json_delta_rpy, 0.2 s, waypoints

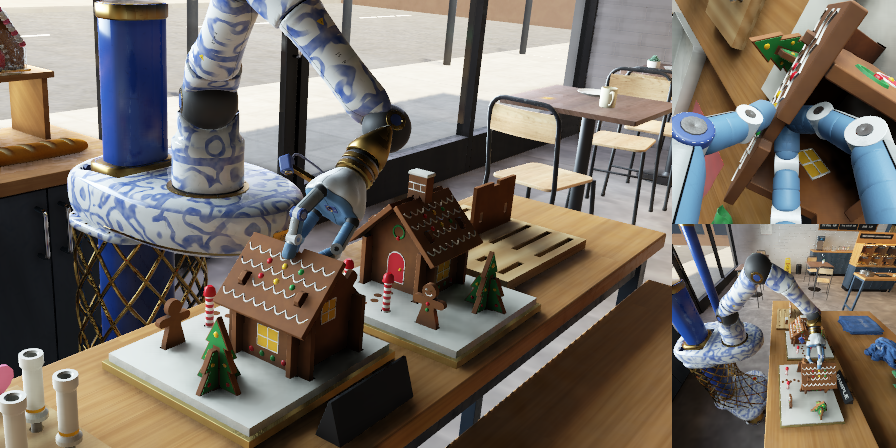R 511 -256 164, 1 -80 -60, 0 60 -80, 5, tips 0 -15 147, 8 6 144, -5 6 145. Base. Camera 1173 -1031 573, -58 75 -33, 78 62 6

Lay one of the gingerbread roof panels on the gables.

{"arm": {"position": {"x": 0.1, "y": 0.0, "z": -0.2}, "grip": 0.00, "thumb": {"thumb_x": 0.0, "thumb_y": 9.0, "thumb_z": -4.0}, "index": {"index_x": -3.0, "index_y": -5.0, "index_z": -2.0}, "middle": {"middle_x": 5.0, "middle_y": -6.0, "middle_z": -3.0}}, "base": {"forward": 0.0, "left": 0.1, "turn_left": 0.0}}
